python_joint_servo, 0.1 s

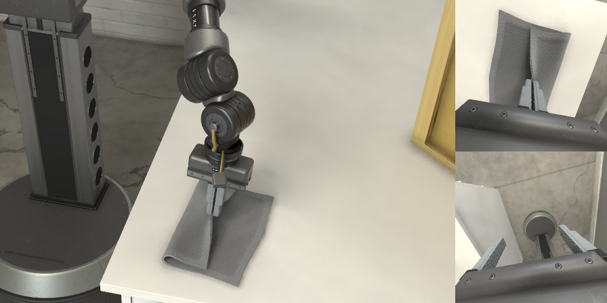R joints 149 -12 -132 93 -26 54 -154, 454 46 1192, 0 0 -100, 0 -100 0, 110. L joints -62 134 19 61 -43 42 106, 570 617 979, 9 -7 -99, -10 -99 6, 2. Torso joints 754. Camera 1581 808 1986, -75 -13 -64, -20 98 4
right.servo_j([2.604, -0.216, -2.300, 1.625, -0.459, 0.948, -2.693])
right.gripper.move(0.110)
left.servo_j([-1.087, 2.333, 0.325, 1.063, -0.754, 0.725, 1.853])
left.gripper.move(0.002)
torso.move(0.754)

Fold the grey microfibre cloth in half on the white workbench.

left.servo_j([-1.051, 2.286, 0.306, 1.126, -0.719, 0.500, 1.846])
left.gripper.move(0.000)
